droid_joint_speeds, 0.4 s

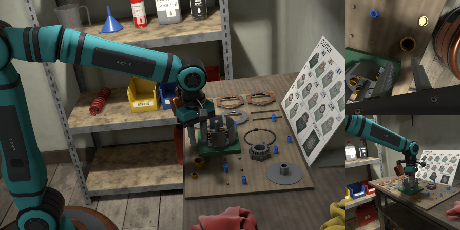R joints 8 -1 114 0 67 -115, 616 -83 101, 0 0 -100, -96 -28 0, 30. Camera 402 -1146 793, 12 87 -48, 97 -20 -13

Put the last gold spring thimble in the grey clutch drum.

[0.25, -0.02, 0.20, 0.00, -0.18, -0.25, 0.72]
